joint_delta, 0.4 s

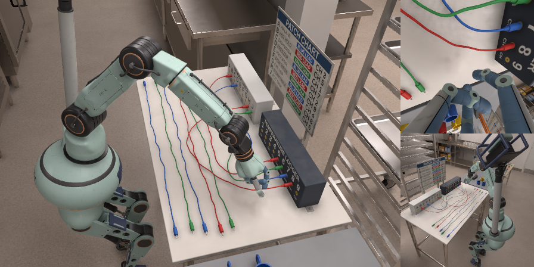R joints 36 28 90 9 29 -4, 506 -377 87, 34 -26 -90, 72 -55 43, 29, tips 0 28 103, 17 9 147, -17 10 147. Torso joints 222. Base. Camera 131 -1050 1037, 18 71 -68, 97 -24 0

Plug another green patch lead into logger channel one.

R500477549348490793499t500500499i500499500m499499500 B500500500
